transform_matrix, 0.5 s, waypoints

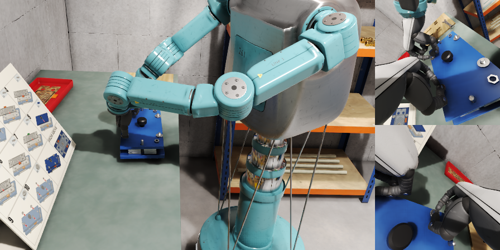R 489 -147 61, 0 0 -100, 75 -66 1, 2, tips 18 34 106, 19 58 108, 7 44 65. L 532 -31 62, 0 0 -100, 19 98 0, 2, tips 19 -33 106, 19 -57 108, 6 -44 65. Base. Camera 799 901 635, -40 -78 -49, -90 43 5
right matrix: 0.659 0.752 0.004 0.489 0.752 -0.659 -0.003 -0.147 0.000 0.005 -1.000 0.061; gripper: 0.002; thumb: 0.018 0.034 0.106; index: 0.019 0.058 0.108; middle: 0.007 0.044 0.065
left matrix: -0.981 0.193 0.001 0.532 0.193 0.981 -0.005 -0.031 -0.002 -0.004 -1.000 0.062; gripper: 0.002; thumb: 0.019 -0.033 0.106; index: 0.019 -0.057 0.108; middle: 0.006 -0.044 0.065
base: 0.000 0.000 0.000

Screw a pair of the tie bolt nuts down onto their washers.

right matrix: 0.659 0.752 0.004 0.489 0.752 -0.659 -0.003 -0.147 0.000 0.005 -1.000 0.060; gripper: 0.011; thumb: 0.018 0.029 0.106; index: 0.018 0.066 0.108; middle: 0.007 0.044 0.069
left matrix: -0.981 0.193 0.002 0.533 0.193 0.981 -0.004 -0.031 -0.003 -0.004 -1.000 0.061; gripper: 0.012; thumb: 0.018 -0.028 0.107; index: 0.018 -0.065 0.108; middle: 0.006 -0.044 0.070
